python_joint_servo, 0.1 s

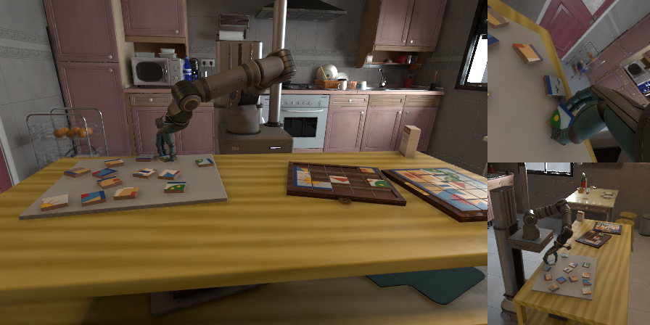R joints -27 67 -78 104 31 65 85, 337 -270 842, -1 -1 -100, -80 -61 1, 42, tips 12 11 105, 17 65 105, 3 65 106. Torso joints 490. Base. Camera 1129 -132 1095, -94 12 -33, 12 99 2
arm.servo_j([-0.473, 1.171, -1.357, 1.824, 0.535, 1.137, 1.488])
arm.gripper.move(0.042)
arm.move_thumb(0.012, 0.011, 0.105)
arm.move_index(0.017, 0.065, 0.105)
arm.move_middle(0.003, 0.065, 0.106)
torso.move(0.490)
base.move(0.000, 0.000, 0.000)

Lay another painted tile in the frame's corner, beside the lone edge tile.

arm.servo_j([-0.471, 1.172, -1.357, 1.823, 0.534, 1.138, 1.488])
arm.gripper.move(0.027)
arm.move_thumb(0.013, 0.016, 0.104)
arm.move_index(0.017, 0.063, 0.105)
arm.move_middle(0.003, 0.063, 0.105)
